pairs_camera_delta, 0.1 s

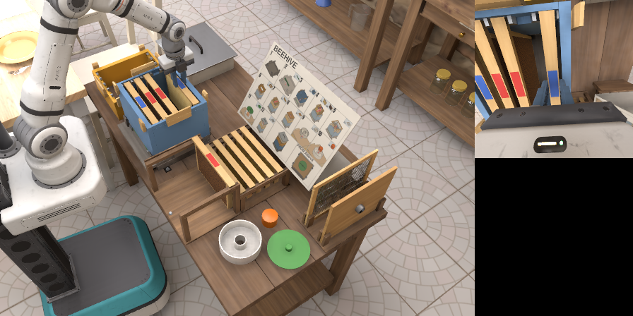R -203 -269 1533, 1 61 79, 84 -44 33, 22. Base. Camera 1288, 0 -61 -79

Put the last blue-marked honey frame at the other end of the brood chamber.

position x=-1 y=-1 z=-2 grip=-12 | base forward=+0 left=+0 turn_left=+0.0
